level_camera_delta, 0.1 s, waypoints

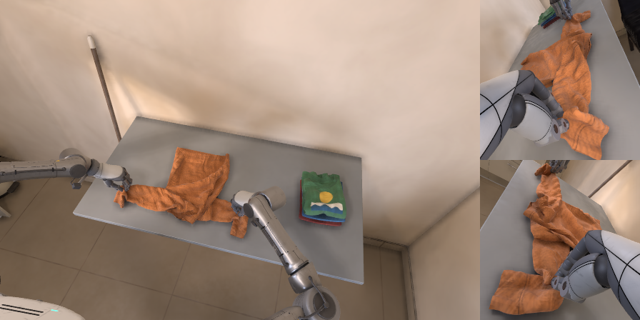R 14 1052 554, -3 100 1, -81 -3 59, 0, tips 19 52 132, 17 65 136, 5 57 134, -11 56 132. L -477 1038 657, 3 100 1, -98 3 -20, 0, tips 18 -49 131, 19 -64 136, 6 -60 135, -11 -55 131. Base. Camera 1104, 1 79 62, 100 -1 0

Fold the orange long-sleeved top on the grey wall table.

R507500507500502500500t503526486i504476491m501493496r500501500 L496501510500498501501t503474487i502523490m500510495r500499500
